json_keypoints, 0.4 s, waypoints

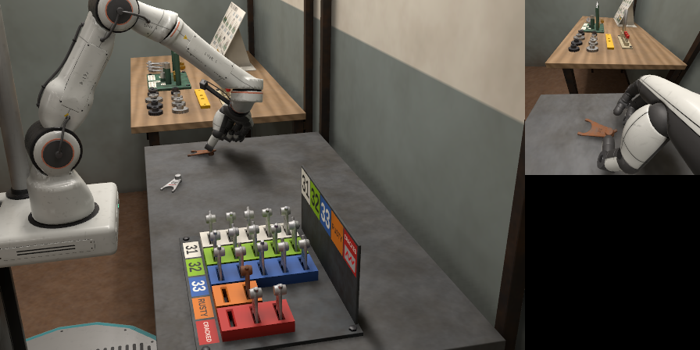R 470 319 31, -46 19 -87, 37 93 0, 29, tips 23 31 156, 23 102 157, 9 62 105, -14 57 94, -30 56 85. Base. Camera 290 -1461 665, 17 91 -38, 98 -20 -2
{"arm": {"points": [525.9, 296.6, 134.8, 461.2, 296.0, 30.8, 479.3, 341.7, 30.9], "thumb": [23.3, 31.3, 155.5], "index": [23.1, 101.7, 157.4], "middle": [9.0, 61.9, 105.0], "ring": [-14.0, 56.9, 93.5], "little": [-30.0, 55.5, 84.5]}, "base": [0.0, 0.0, 0.000]}

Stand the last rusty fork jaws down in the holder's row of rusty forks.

{"arm": {"points": [515.3, 296.8, 117.2, 452.0, 299.6, 13.3, 467.3, 338.4, 13.3], "thumb": [23.7, 37.9, 154.7], "index": [24.0, 94.9, 156.5], "middle": [9.0, 61.9, 105.1], "ring": [-14.1, 57.6, 93.0], "little": [-30.5, 55.3, 84.9]}, "base": [-0.1, -0.1, 0.000]}
